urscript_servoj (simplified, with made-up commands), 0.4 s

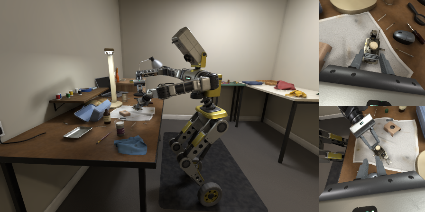R joints 106 72 -112 76 -37 84 -92, 449 -356 160, 1 72 -69, 100 -2 0, 22. L joints 79 -2 -101 80 -130 35 40, 464 -225 47, 36 -67 -65, -88 -47 -1, 45. Torso joints 294. Base. Camera 550 1095 424, -19 -94 -28, -98 20 0
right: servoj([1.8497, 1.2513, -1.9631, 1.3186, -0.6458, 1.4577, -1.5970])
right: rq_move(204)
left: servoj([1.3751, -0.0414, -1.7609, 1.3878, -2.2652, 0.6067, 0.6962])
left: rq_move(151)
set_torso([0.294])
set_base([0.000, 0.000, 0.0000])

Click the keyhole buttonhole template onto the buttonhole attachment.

left: servoj([1.3496, -0.0572, -1.7776, 1.3499, -2.2646, 0.5940, 0.6777])
left: rq_move(185)
set_base([0.000, 0.000, -0.0003])
